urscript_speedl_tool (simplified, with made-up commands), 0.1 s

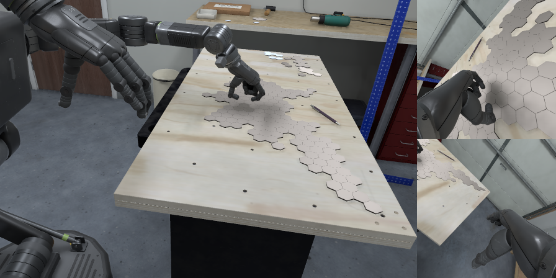R -145 203 426, 0 100 0, 100 0 0, 96, tips 15 -12 123, 21 106 124, 4 106 125, -13 107 122, -28 104 102. L 142 427 955, 0 99 13, -99 -2 10, 24, tips 16 -20 106, 17 -74 108, 6 -44 73, -10 -39 63, -21 -39 58. Camera 1308, 3 52 85, 100 -5 0

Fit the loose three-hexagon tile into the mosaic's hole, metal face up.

right: speedl(in_tool([0.000, 0.000, 0.000, 0.00, 0.00, 0.00]), a=5)
right: rq_move(0)
right: set_thumb([0.000, 0.000, 0.000])
right: set_index([0.000, 0.000, 0.000])
right: set_middle([0.000, 0.000, 0.000])
right: set_ring([0.000, 0.000, 0.000])
right: set_little([0.000, 0.000, 0.000])
left: speedl(in_tool([-0.034, 0.078, -0.192, 0.00, 0.00, 0.00]), a=5)
left: rq_move(193)
left: set_thumb([0.000, 0.000, 0.000])
left: set_index([0.000, 0.000, 0.000])
left: set_middle([0.000, 0.000, 0.000])
left: set_ring([0.000, 0.000, 0.000])
left: set_little([0.000, 0.000, 0.000])
